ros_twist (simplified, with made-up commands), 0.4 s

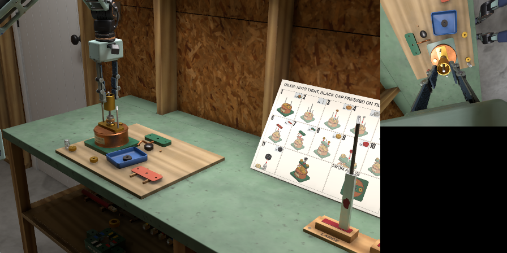R 556 101 200, -1 0 -100, -100 0 1, 37. Base. Camera -305 -1131 650, 66 66 -36, 70 -71 0

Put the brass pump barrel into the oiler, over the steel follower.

twist: {linear: {x: 0.001, y: 0.001, z: -0.097}, angular: {x: 0.00, y: 0.00, z: 0.00}}
gripper: {position: 0.001}
cmd_vel: {linear: {x: 0.000, y: 0.000}, angular: {z: 0.000}}
